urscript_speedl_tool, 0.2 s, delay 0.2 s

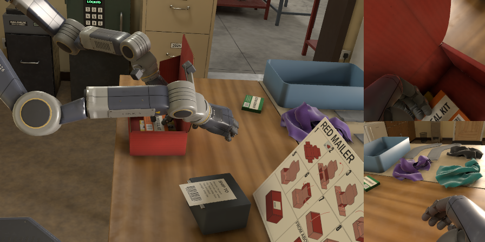R 129 550 975, -8 76 64, 99 0 12, 70, tips 15 4 125, 21 90 125, 4 89 126, -12 90 121, -27 91 109. L -12 618 1108, -12 99 1, -99 -12 9, 17, tips 15 -28 124, 21 -59 123, 4 -62 124, -12 -66 121, -28 -69 109. Base. Camera 675, 4 49 87, 100 -9 0

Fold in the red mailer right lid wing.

speedl(in_tool([0.007, -0.037, 0.003, 0.03, 0.00, -0.03]), a=5) # right
rq_move(88) # right
set_thumb([0.001, 0.019, 0.000]) # right
set_index([-0.001, -0.028, -0.002]) # right
set_middle([0.000, -0.026, 0.000]) # right
set_ring([0.000, -0.024, 0.001]) # right
set_little([0.001, -0.032, 0.006]) # right
speedl(in_tool([0.000, 0.000, 0.000, 0.00, 0.00, 0.00]), a=5) # left
rq_move(181) # left
set_thumb([0.000, 0.000, 0.000]) # left
set_index([0.002, -0.014, 0.005]) # left
set_middle([0.000, -0.005, 0.005]) # left
set_ring([0.000, 0.000, 0.000]) # left
set_little([0.000, 0.000, 0.000]) # left
set_base([0.000, 0.000, 0.00])
